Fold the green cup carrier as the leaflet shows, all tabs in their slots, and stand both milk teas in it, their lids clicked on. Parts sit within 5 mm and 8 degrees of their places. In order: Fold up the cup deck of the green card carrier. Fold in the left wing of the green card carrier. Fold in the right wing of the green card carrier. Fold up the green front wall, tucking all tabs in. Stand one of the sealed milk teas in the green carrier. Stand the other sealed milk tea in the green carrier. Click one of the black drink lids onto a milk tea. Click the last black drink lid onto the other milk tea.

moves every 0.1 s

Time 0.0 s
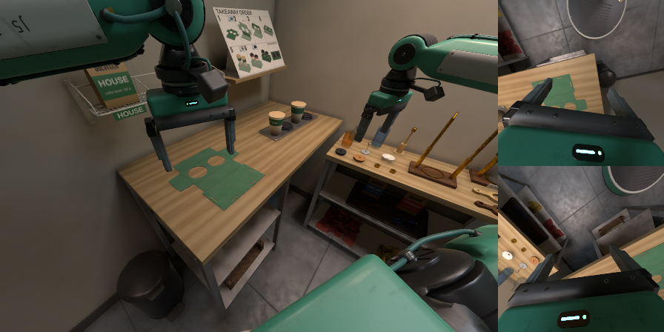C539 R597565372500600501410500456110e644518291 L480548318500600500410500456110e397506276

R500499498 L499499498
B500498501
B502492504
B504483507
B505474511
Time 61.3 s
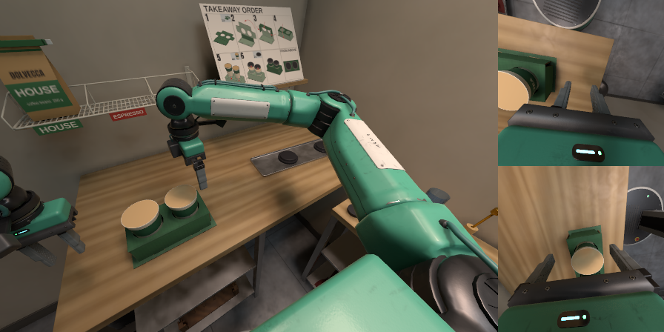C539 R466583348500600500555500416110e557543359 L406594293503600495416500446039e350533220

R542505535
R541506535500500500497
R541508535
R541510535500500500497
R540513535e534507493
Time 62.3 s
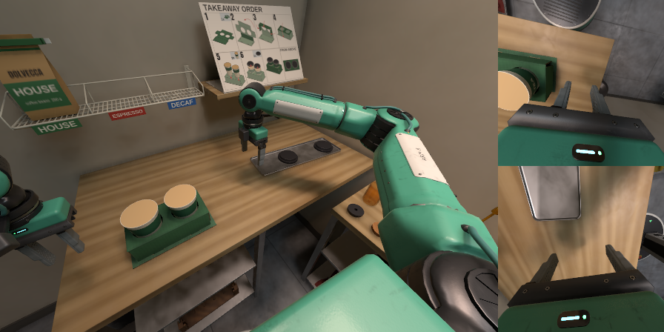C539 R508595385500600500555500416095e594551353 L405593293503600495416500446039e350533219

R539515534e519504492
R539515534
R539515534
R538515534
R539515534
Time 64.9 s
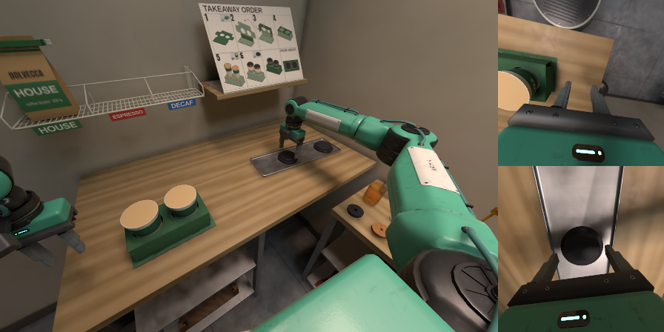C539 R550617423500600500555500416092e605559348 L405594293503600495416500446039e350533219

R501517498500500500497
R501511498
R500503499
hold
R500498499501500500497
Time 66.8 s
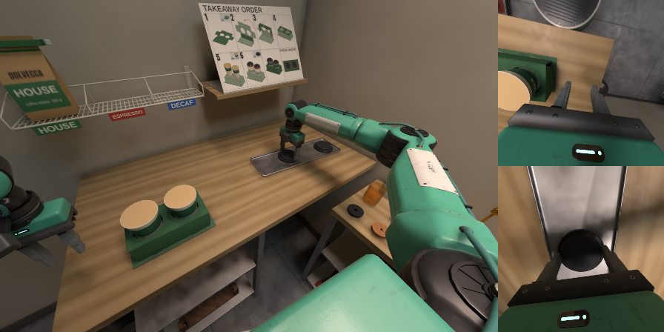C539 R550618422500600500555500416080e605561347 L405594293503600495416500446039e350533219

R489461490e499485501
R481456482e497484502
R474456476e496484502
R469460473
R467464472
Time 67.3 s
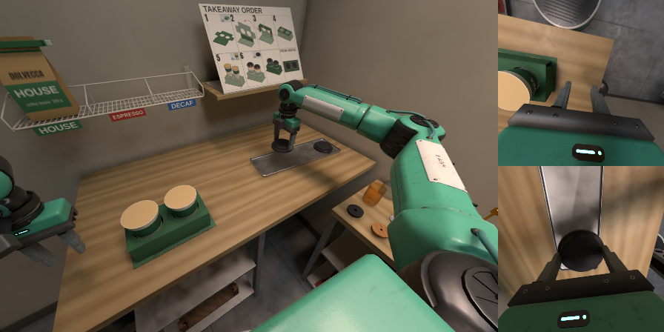C539 R538597412500600500555500416080e605553348 L405594293503600495416500446039e350533220

R467466471
R466468469
R464472467500500499500
R461478466e481489508
R459484465e480490508
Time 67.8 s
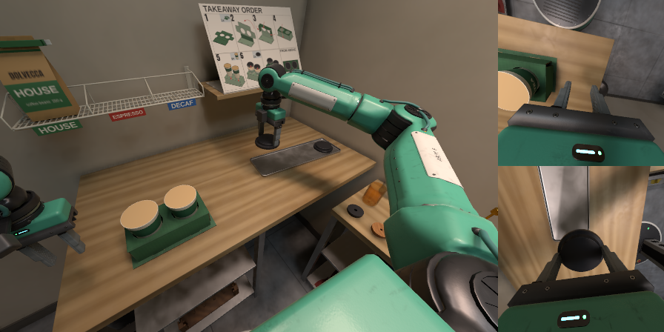C539 R519583396500600501554500416080e599548350 L405594293503600495416500446039e350533220

R458491464e477493509
R458495464e476495509
R459498463
R459498463
R458498463
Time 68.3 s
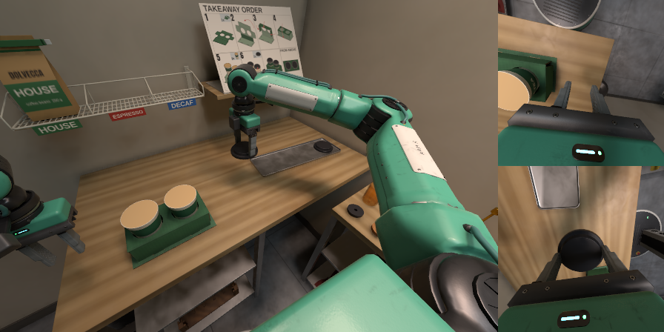C539 R497581377500600501554500416080e587545355 L405594293503600495416500446039e350533220

R458498463
R458498463e465494507
R458498464
R458497464
R458498463
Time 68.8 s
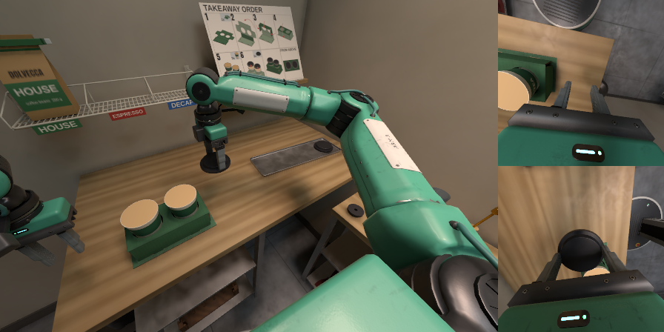C539 R474580358500600500554500416080e568542358 L406594293503600495416500446039e350533220

R459498464
R459498464e457495500
R459498464e454492497
R459499463e454494495
R459499463e454497493
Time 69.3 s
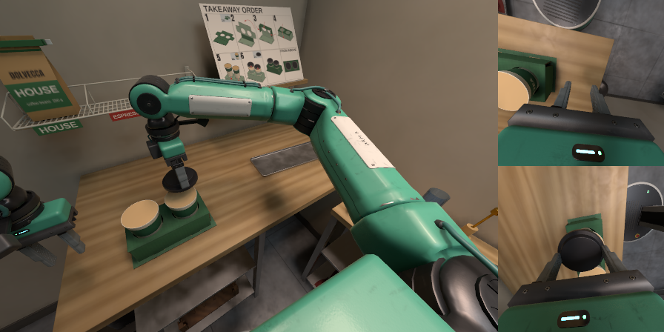C539 R452581339501600500554500416080e545540357 L406594293503600495416500446039e350533220

R459499464e452496490
R459501464
R461503465
R469503472
R479502480
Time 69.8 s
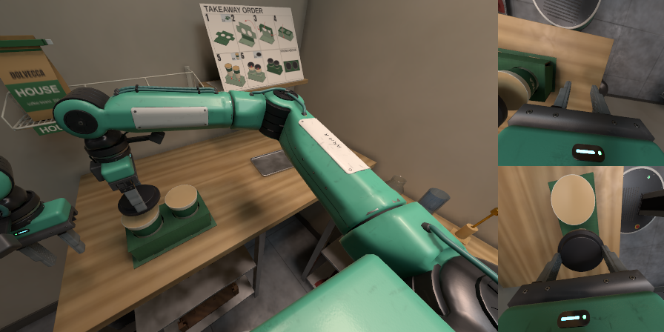C539 R433582323501600500554500416080e522538351 L406594293503600495416500446039e350533220

R490501490
hold
hold
hold
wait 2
R502499500
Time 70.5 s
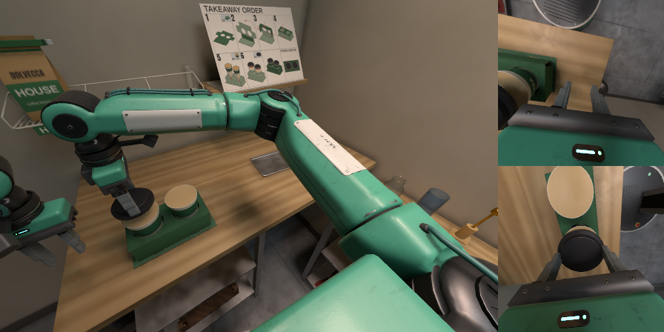C539 R431582321500600500554500416080e519539350 L406594293503600495416500446039e350533220

R503499500
hold
hold
hold
R502508499
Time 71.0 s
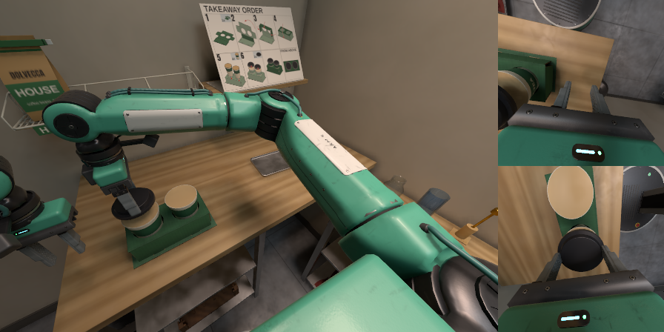C539 R431582321500600500555500416080e519539350 L406594293503600495416500446039e350533220

R502517499
R501522500e501510502
R501521500
R501516499
R502511499
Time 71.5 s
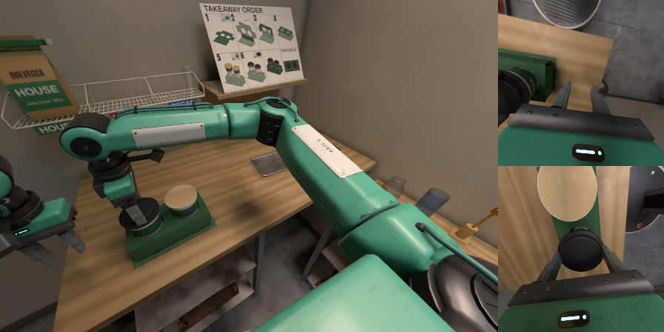C539 R431592321500600500554500416080e519543351 L406594293503600495416500446039e350533220

R502508500
R502507500
R502510500
R501513500
R502516500
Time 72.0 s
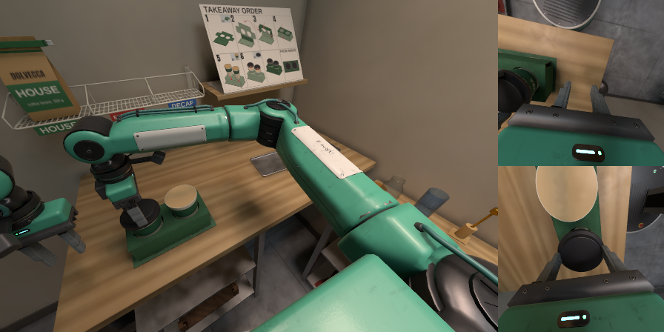C539 R431593322499600500555501416080e519545352 L405594293503600496416500446039e350533220

R502518500
hold
R502518500
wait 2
R502511500
R502504500
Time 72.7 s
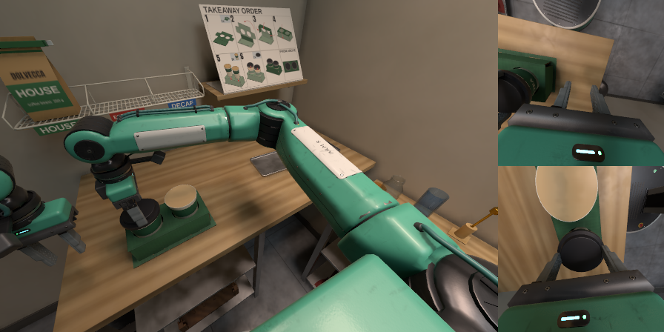C539 R431593322499600500555501416080e519545352 L405594293503600495416500446039e350533221

R502500500
R502498499
R502497499
hold
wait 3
R502499499
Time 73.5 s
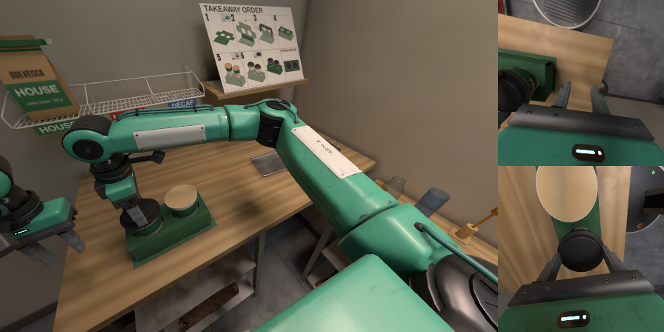C539 R431593321500600500555500416080e519544351 L406594293503600495416500446039e350533220

R502500499500500500516
hold
hold
R501500500
R501498500
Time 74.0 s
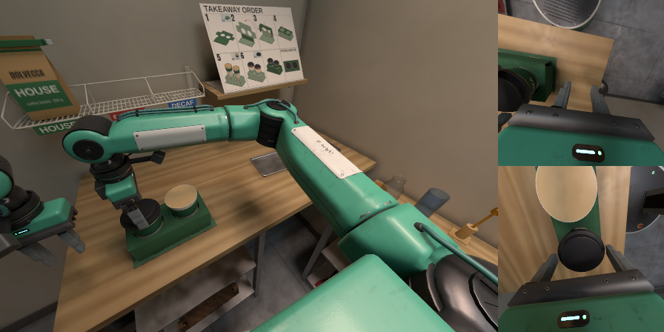C539 R431593321500600500555500416096e519545351 L406594293503600495416500446039e350533220

R501487500
R503475500
R512465506e510481501
R522463514e522481505
R534475524e534490510
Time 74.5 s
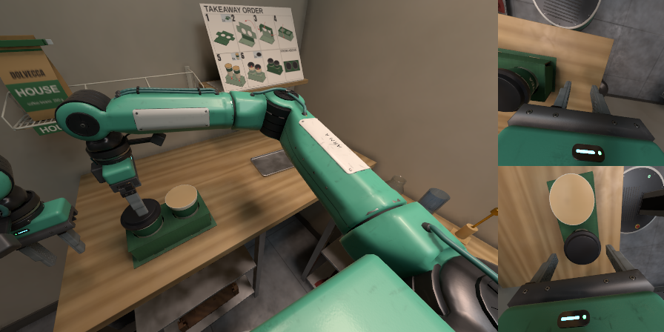C539 R436581324500600500554500416096e524538352 L406594293503600495416500446039e350533220

R543493530e542501513
R547503533
R547505533
R546505532
R546506532e550509506
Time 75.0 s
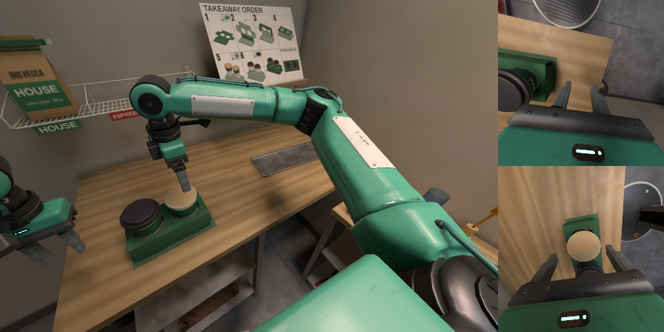C539 R456580339500600500554500416096e548540358 L406594293503600495416500446039e350533219

R546507532e549508503
R546508532e547508500
R546510532e546510498
R545510532
R545509532
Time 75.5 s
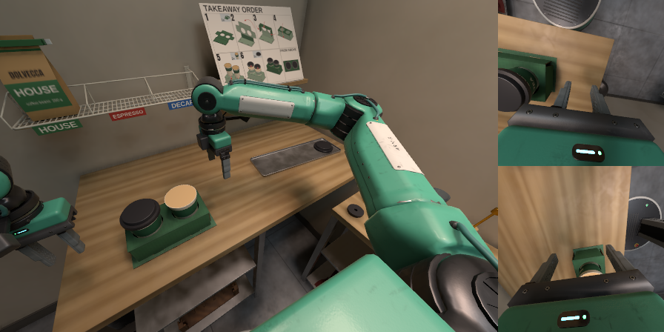C539 R481585358500600500555500416096e573545358 L406594293503600495416500446039e350533219

R545509532
R545510532
R545510532e538507489
R545510532e535505488
R545509532e531505488
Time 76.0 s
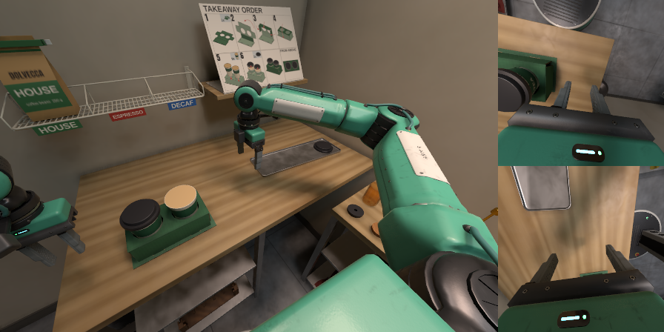C539 R505591376500600500555500416096e594549353 L406594293503600495416500446039e350533220

R545510531500500500500
R545510532
R545509532
R544509532
R544510531e517503490
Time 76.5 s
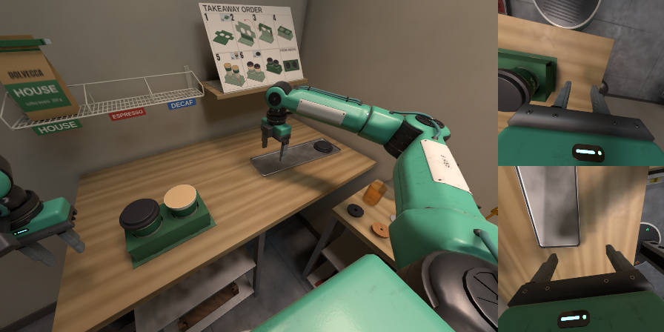C539 R526595391500600500555500416096e608553346 L405594293503600495416500446039e350533220

R545510532e516501490
R545509532501500500500
R544509532
R544509532
R544509532
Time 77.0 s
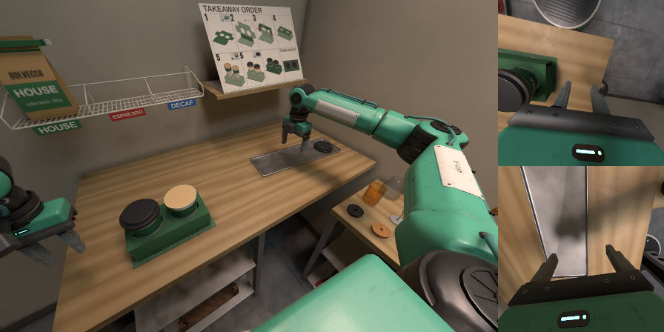C539 R552602410500600500555500416096e614555342 L405594293503600495416500446039e350533220

R544509531
R544509531e498501501
R544510532e495501504
R544509532e491502507
R544509532e487503509
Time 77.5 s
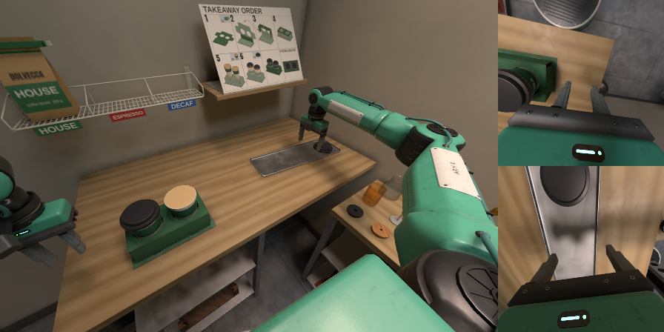C539 R575608428500600500555500416096e613557343 L405594293503600495416500446039e349533220

R544508532501500500500e481502513
R543509532e474502516
R542509532
R533507526
R522504517
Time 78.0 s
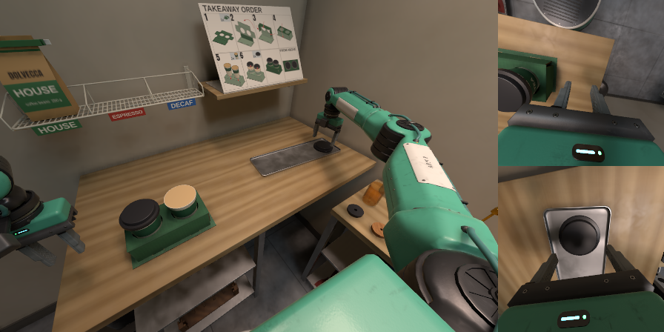C539 R597613444499600500555500416096e599557350 L405594293503600495416500446039e349533219

R511500507
R503498501
hold
hold
hold
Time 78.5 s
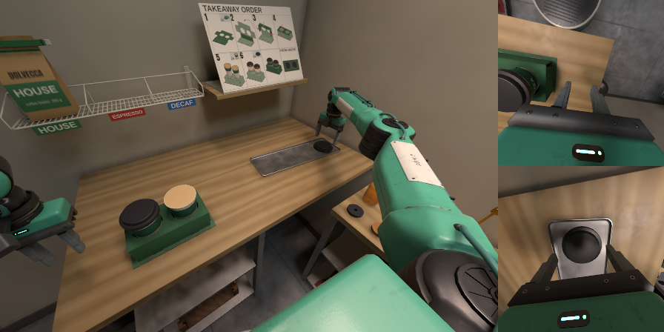C539 R600613446500600500555500416096e594558353 L405594293503600495416500446039e349533219

hold
R498498498
R496498497
hold
hold
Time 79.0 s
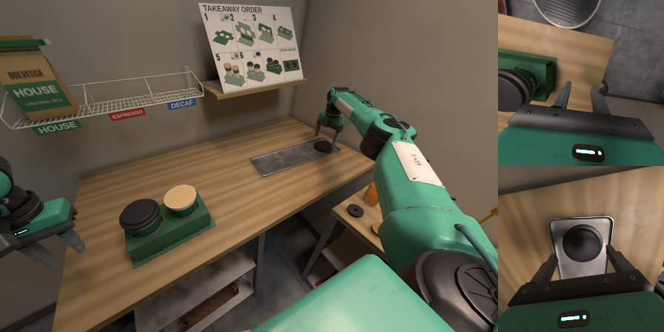C539 R599613446500600500555500416096e595558352 L405594293503600495416500446039e350533219

hold
R501506497
R503514496500500500497
R503518496
R501517497500500500497
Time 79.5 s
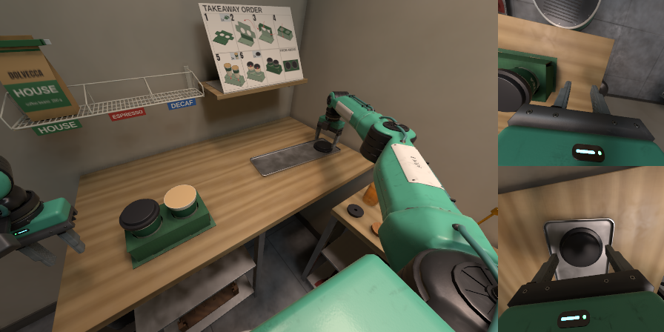C539 R600617445500600500555500416093e596560352 L405594293503600495416500446039e350533219

R499510498
hold
hold
R500498497500500500497
hold
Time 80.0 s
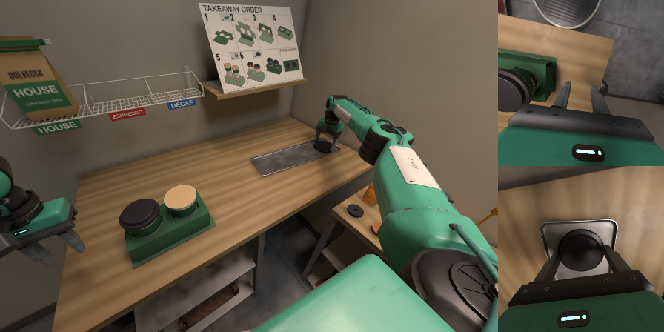C539 R600621445500600500555500416087e596561352 L405594293503600495416500446039e350533219

R499499498500500500497
hold
R499498498501500500497
hold
R500498497500500500497
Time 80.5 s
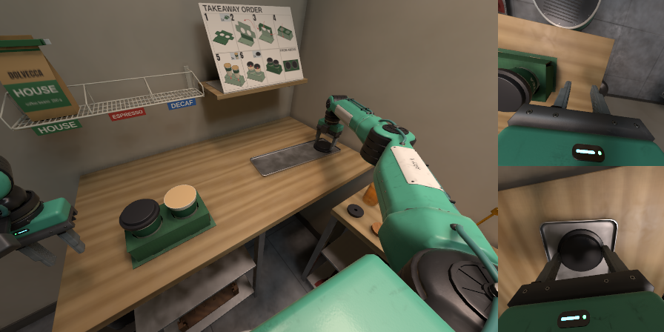C539 R600621445500600501555500416082e597561352 L405594293503600495416500446039e350533219

R499499498
R499499498500500500497
hold
R500499498500500500497
hold
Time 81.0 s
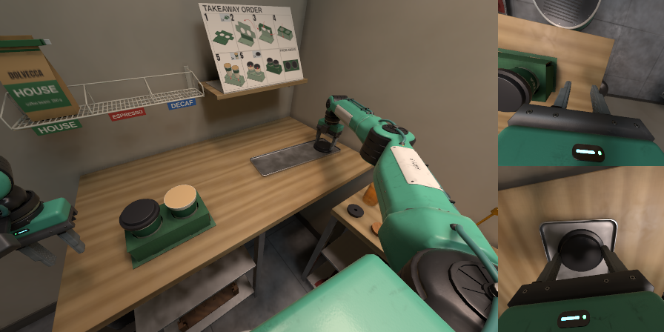C539 R600621445500600500555500416079e596562352 L405594293503600495416500446039e350533219

hold
hold
hold
R499486497
R496472496
R488460490
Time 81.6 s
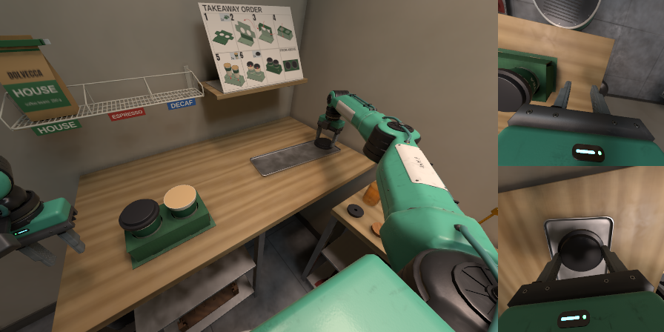C539 R600616445500600500555500416079e598559351 L405594293503600495416500446039e349533219

R479455482e523481489 Le500501502
R472455476e525481487
R467459473
R465463472
R463464472
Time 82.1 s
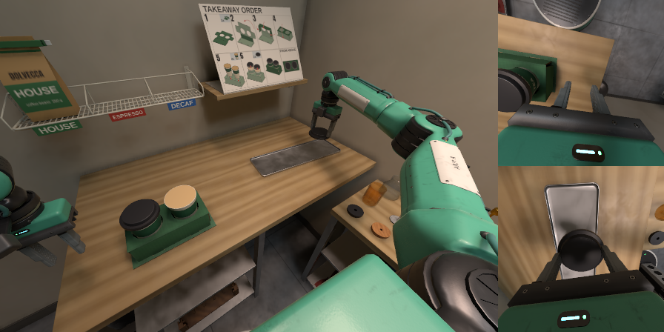C539 R584594433500600501555501416079e611552344 L405594293503600495416500446039e349533220

R461467470
R460471469
R458478467e502494498
R455485466e500493499
R454492465499500500500
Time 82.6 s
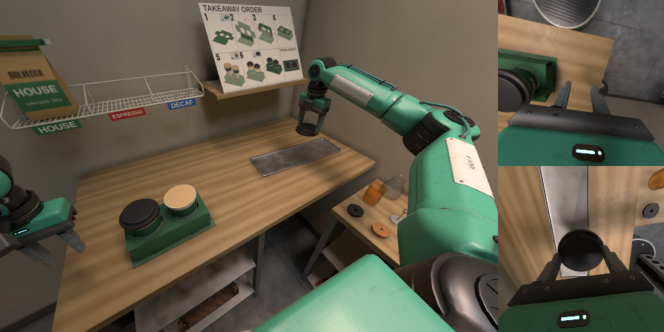C539 R562582417500600501555501416079e614548342 L405594293503600495416500446039e349533220

R454495465
R453498465
R453498465
R454499464
R454498464e487496508
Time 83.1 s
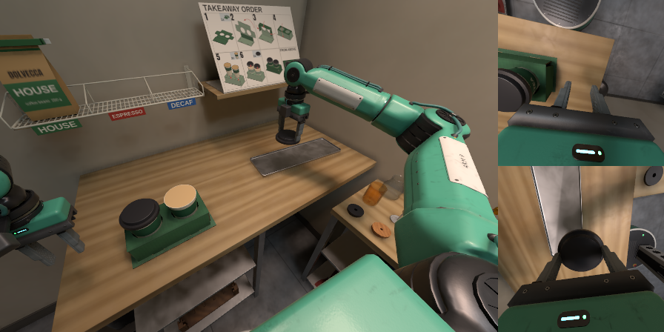C539 R538581399500600500555500416079e611548344 L405594293503600495416500446039e350533220

R454498465
R454497465
R454499465
R454498466
R455498466500500500500e472495513
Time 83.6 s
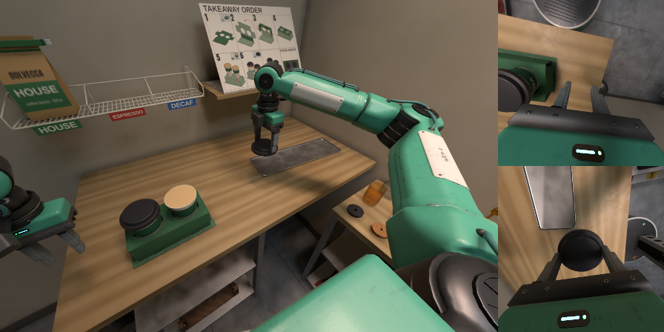C539 R514581381500600500555500416079e601547349 L405594293503600495416500446039e350533220

R455498465e468492513
R455498465e465493513
R455498465e464494512
R455498465
R456498466
